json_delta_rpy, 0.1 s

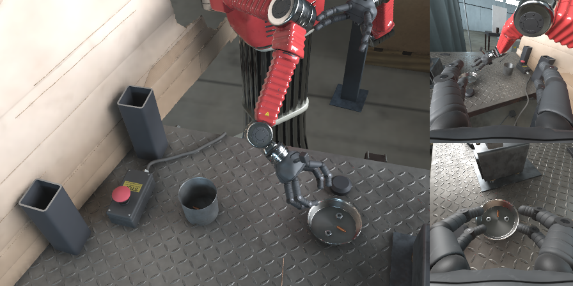R 700 -307 148, 73 35 -59, 43 -90 0, 55, tips 18 -36 135, 18 35 135, -18 35 136, -18 -36 135. L 382 -20 362, 37 -92 -7, -92 -38 11, 126, tips 18 74 147, 18 -74 147, -18 -74 147, -18 74 147. Camera 1208 -776 1199, -60 23 -77, 46 88 -10

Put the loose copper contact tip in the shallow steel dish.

{"done": true}
